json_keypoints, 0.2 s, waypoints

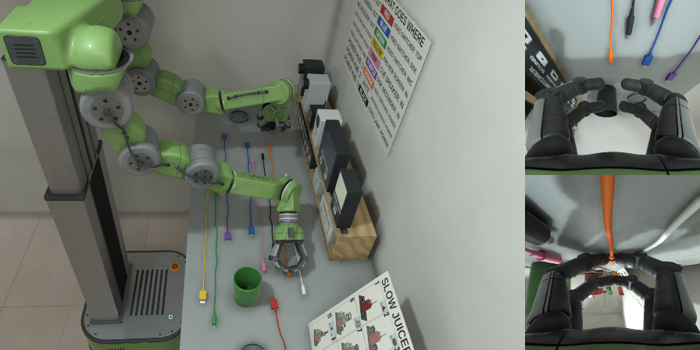R 555 -323 17, 0 -80 -60, 100 -1 0, 6, tips 18 -11 130, 18 11 130, -18 5 132, -18 -5 132. L 551 278 124, 0 42 -91, -100 0 0, 19, tips 18 18 131, 18 -18 130, -18 -18 130, -18 18 130. Base. Camera 320 -1017 1070, 12 73 -68, 99 -8 9
{"right": {"points": [555.5, -227.0, 88.9, 541.9, -322.6, 16.5, 568.1, -322.8, 16.6], "thumb": [18.4, -11.0, 130.0], "index": [18.4, 11.2, 130.0], "middle": [-18.4, 5.4, 131.5], "ring": [-18.4, -5.5, 131.5]}, "left": {"points": [551.4, 227.2, 232.6, 531.3, 278.0, 123.9, 570.8, 278.1, 123.9], "thumb": [18.4, 17.9, 130.6], "index": [18.4, -17.6, 130.2], "middle": [-18.4, -17.6, 130.2], "ring": [-18.4, 17.5, 130.2]}, "base": [0.0, 0.0, 0.000]}

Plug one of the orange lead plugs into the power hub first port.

{"right": {"points": [555.5, -227.2, 88.1, 544.7, -322.9, 15.8, 564.7, -323.1, 15.9], "thumb": [18.4, 5.2, 118.8], "index": [18.4, -13.1, 112.7], "middle": [-18.4, -21.6, 109.5], "ring": [-18.4, 21.5, 109.5]}, "left": {"points": [551.4, 227.1, 232.6, 531.0, 277.9, 124.0, 571.2, 278.0, 123.9], "thumb": [18.4, 18.0, 130.6], "index": [18.4, -18.0, 130.4], "middle": [-18.4, -18.0, 130.4], "ring": [-18.4, 18.0, 130.4]}}
